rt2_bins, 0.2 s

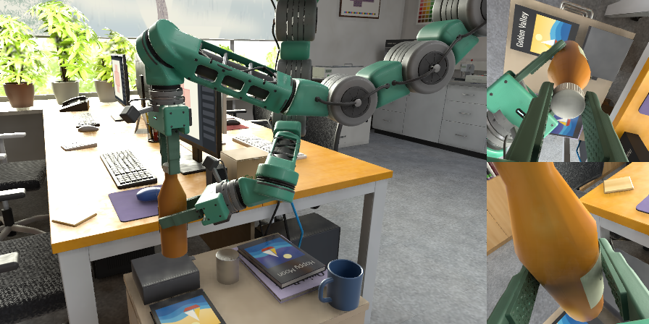R 534 -116 854, 60 -71 -36, -76 -65 0, 58. L 527 -106 956, 0 0 -100, -21 -98 0, 31. Base. Camera 889 515 1193, -64 -71 -29, -74 67 0

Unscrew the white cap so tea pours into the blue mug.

0 128 128 128 128 128 128 136 128 128 129 128 128 128 255 128 128 128
